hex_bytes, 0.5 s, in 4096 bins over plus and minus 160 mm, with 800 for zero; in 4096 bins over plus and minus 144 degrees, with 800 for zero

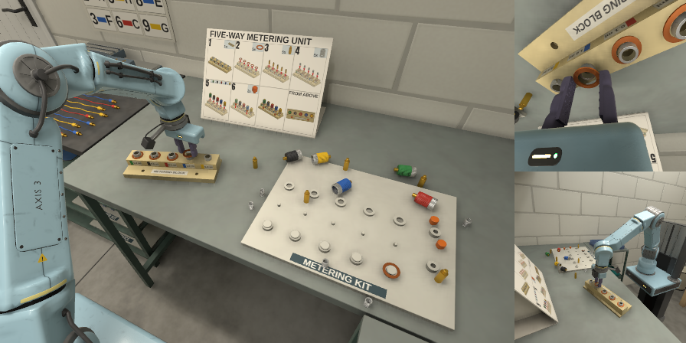R -243 530 639, 0 100 1, -91 0 42, 33. Base. Camera 599, -4 70 71, 100 5 0

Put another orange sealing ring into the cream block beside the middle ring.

7FC7FA8A080280780093B800800800
